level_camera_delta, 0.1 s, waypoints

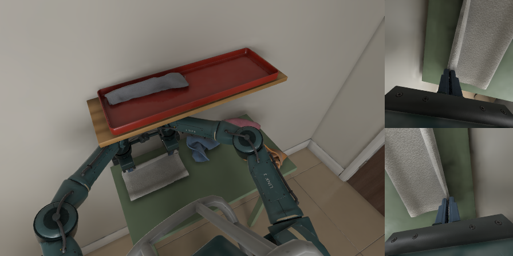R -107 783 565, -3 100 6, -45 -7 89, 4. L -263 783 484, -3 100 6, 44 7 -90, 3. Base. Camera 836, -1 75 67, 100 1 0

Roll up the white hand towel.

R515476471525500512499 L514476471524499513501 B500500500
